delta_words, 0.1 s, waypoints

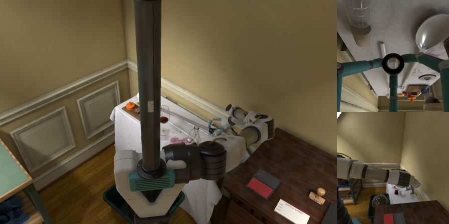R 307 1200 1278, -46 77 44, -87 -31 -38, 30, tips 0 -23 199, 26 7 199, -12 8 195. Base. Camera 1992, 1 64 77, 100 -2 0

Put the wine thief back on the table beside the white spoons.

R left 5 down 31 away 3 tipaway 1 tipleft 2 close 15t500519494i473486491m518488492 B500500500
